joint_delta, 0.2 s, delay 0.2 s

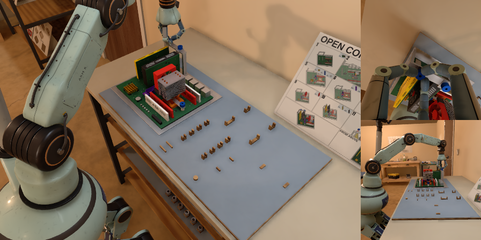R joints -25 40 53 -4 77 114, 564 266 126, 0 0 -100, 3 -100 0, 15, tips 0 -15 132, 14 1 131, -8 14 131. Torso joints 208. Base. Camera -37 -581 726, 42 56 -71, 78 -63 -4

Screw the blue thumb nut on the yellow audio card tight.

R501497504502498721485t500509493i484505491m506479489 B500500500
